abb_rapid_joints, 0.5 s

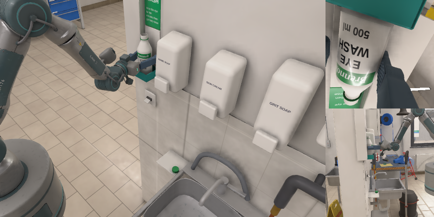R joints -87 31 120 -23 -64 10, -21 698 1412, -30 95 1, -95 -30 0, 80. Torso joints 469. Camera 748 12 1950, -51 57 -64, 73 68 2
MoveAbsJ [-87.1,31.2,120.3,-22.7,-64.1,10.5], vmax, fine, tool0;
g_MoveTo 80.4;
Set_torso [468.5];

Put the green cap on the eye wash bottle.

MoveAbsJ [-86.9,29.8,122.1,-22.9,-64.6,10.4], vmax, fine, tool0;
